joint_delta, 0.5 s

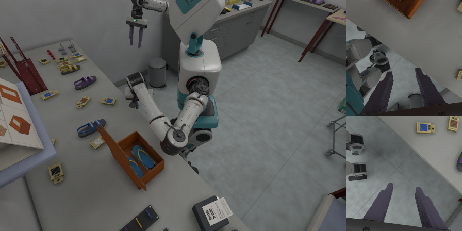R joints 133 60 -106 99 -60 94 -35, 446 -274 1118, 12 22 -97, 96 -26 6, 49. L joints 102 71 -81 127 -65 88 -32, 338 210 1016, 0 -32 -95, 100 -1 0, 50. Torso joints 333. Base. Camera 197 869 1730, -3 -65 -76, -100 -2 6

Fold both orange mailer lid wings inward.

R499498500499499498500500 L499502500500499500498500 B379489608
